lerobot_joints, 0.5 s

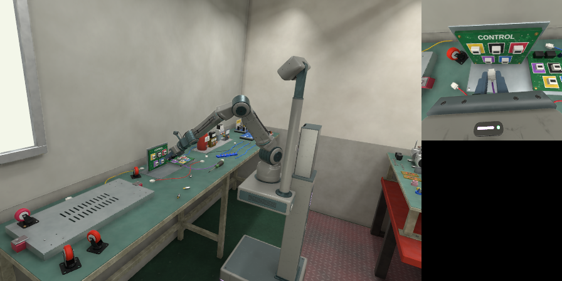R joints -60 35 -39 108 -43 -1 -106, 639 275 113, 73 9 -68, 10 -99 -1, 18. Torso joints 489. Base. Camera -297 1441 658, 46 -84 -28, -87 -49 6
{"j1.pos": -60.3, "j2.pos": 35.0, "j3.pos": -39.0, "j4.pos": 108.5, "j5.pos": -43.3, "j6.pos": -1.3, "j7.pos": -106.3, "grip.pos": 16, "t1.pos": 489.2, "forward.pos": 0.0, "left.pos": 0.0, "turn_left.pos": 0.0}

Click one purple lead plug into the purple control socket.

{"j1.pos": -64.6, "j2.pos": 47.7, "j3.pos": -44.6, "j4.pos": 102.3, "j5.pos": -36.7, "j6.pos": -1.5, "j7.pos": -99.0, "grip.pos": 0, "t1.pos": 489.2, "forward.pos": 0.1, "left.pos": 0.0, "turn_left.pos": 0.0}
